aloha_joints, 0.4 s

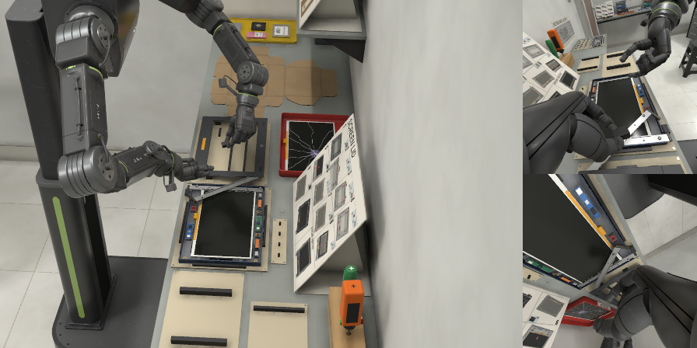R joints 18 64 -85 125 -31 -27 -65, 326 -133 161, 91 38 -16, -34 46 -82, 16, tips 13 19 104, 13 59 105, 5 37 62, -8 33 55, -18 33 50. L joints 45 33 -79 92 88 -52 -17, 372 14 148, -45 -8 -89, -33 94 9, 3, tips 15 -28 103, 15 -49 105, 5 -38 52, -9 -36 47, -18 -35 43. Torso joints 924. Base. Camera 511 -1559 1340, -2 77 -64, 100 5 2
[0.790, 0.576, -1.383, 1.607, 1.530, -0.904, -0.297, 0.04, 0.015, -0.028, 0.103, 0.015, -0.049, 0.105, 0.005, -0.038, 0.052, -0.009, -0.036, 0.047, -0.018, -0.035, 0.043, 0.319, 1.125, -1.492, 2.188, -0.536, -0.469, -1.126, 0.20, 0.013, 0.019, 0.104, 0.013, 0.059, 0.105, 0.005, 0.037, 0.062, -0.008, 0.033, 0.055, -0.018, 0.033, 0.050, 0.924, 0.000, 0.000, 0.000]

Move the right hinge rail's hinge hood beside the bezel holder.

[0.573, 0.630, -1.353, 1.504, 1.740, -0.906, -0.788, 0.00, 0.017, -0.043, 0.098, 0.016, -0.033, 0.099, 0.005, -0.038, 0.052, -0.009, -0.035, 0.047, -0.018, -0.034, 0.043, 0.455, 1.084, -1.604, 2.169, -0.135, -0.445, -1.137, 0.27, 0.013, 0.015, 0.104, 0.012, 0.064, 0.105, 0.005, 0.036, 0.062, -0.008, 0.033, 0.055, -0.018, 0.033, 0.049, 0.924, 0.000, 0.000, 0.000]
